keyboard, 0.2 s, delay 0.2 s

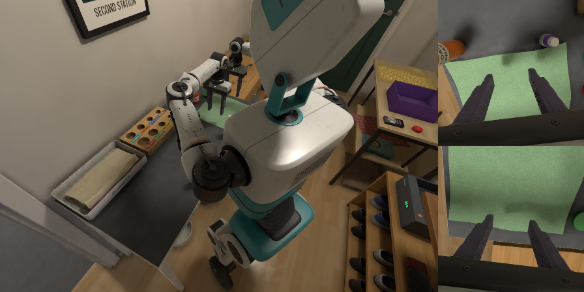R 105 648 979, 0 100 -1, -88 0 48, 63. L 15 648 813, 0 100 0, -87 0 49, 62. Base. Camera 728, 4 75 66, 100 -5 0

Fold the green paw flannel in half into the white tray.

R> f22 L> f22
